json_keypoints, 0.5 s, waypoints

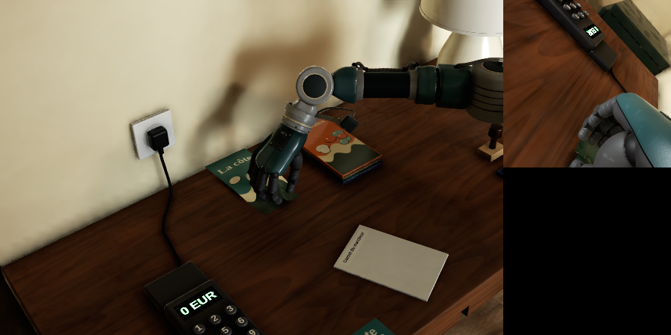R 712 -286 940, 3 -3 -100, 61 80 -1, 24, tips 14 23 124, 21 61 123, 2 63 124, -13 65 122, -28 68 109. Camera 579 654 1758, 15 -77 -62, -99 -15 -6
{"arm": {"points": [708.1, -281.8, 1059.6, 698.2, -303.7, 940.0, 725.1, -268.3, 939.6], "thumb": [14.0, 22.6, 123.6], "index": [21.1, 60.8, 122.7], "middle": [2.4, 63.4, 124.3], "ring": [-12.7, 65.2, 121.9], "little": [-27.6, 67.7, 109.3]}}

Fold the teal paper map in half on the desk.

{"arm": {"points": [695.8, -259.6, 1069.7, 681.4, -272.4, 949.7, 714.6, -252.5, 949.8], "thumb": [17.6, 28.0, 124.5], "index": [21.1, 61.2, 122.7], "middle": [2.4, 63.3, 124.3], "ring": [-12.2, 65.9, 121.3], "little": [-27.5, 67.5, 109.3]}}
